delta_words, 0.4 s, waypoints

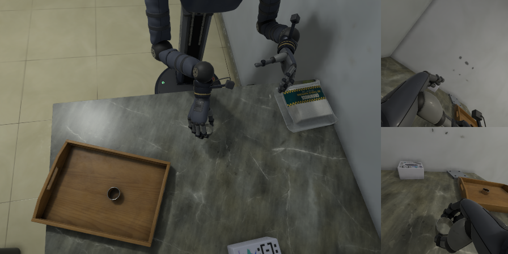R 145 817 313, 38 88 -29, -45 -10 -89, 39, tips 15 19 124, 21 72 125, 4 74 126, -12 68 122, -28 70 109. L 330 635 453, -83 9 -54, -51 23 83, 96, tips 15 12 123, 21 -106 124, 4 -106 125, -13 -107 122, -28 -104 102. Camera 899, 9 93 37, 100 -9 0

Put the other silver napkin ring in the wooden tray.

R left 137 up 7 near 71 tipnear 1 cw 14 close 15t500511499i499494499m500495499r500499500l500500500 L right 0
